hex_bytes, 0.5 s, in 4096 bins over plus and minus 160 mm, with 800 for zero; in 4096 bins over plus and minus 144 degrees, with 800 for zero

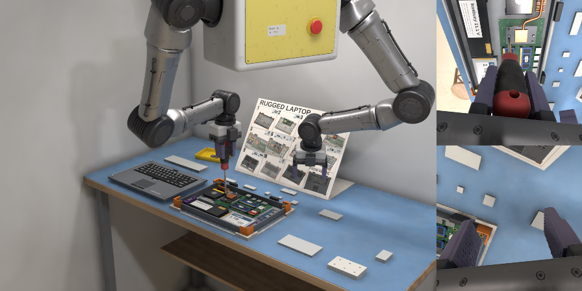R 294 710 1658, 3 98 17, 99 0 -16, 82. L 16 638 1672, 0 100 -1, 80 1 60, 31. Base. Camera 829, 0 34 94, 100 1 0

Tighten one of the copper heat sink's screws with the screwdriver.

80080080080080080021B8037FB8737FC80480EC37800800800
